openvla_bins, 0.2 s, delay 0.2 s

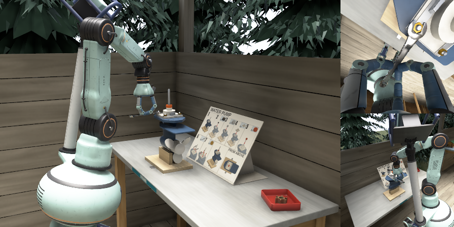R -120 6 1658, 5 99 12, 53 7 -84, 7, tips 0 -17 132, 6 6 134, -6 6 134. Base. Camera 1313, 0 -98 -20

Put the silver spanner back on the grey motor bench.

124 128 122 140 124 136 0 128 128 128 128 128 128 128 128 128 128 128 128
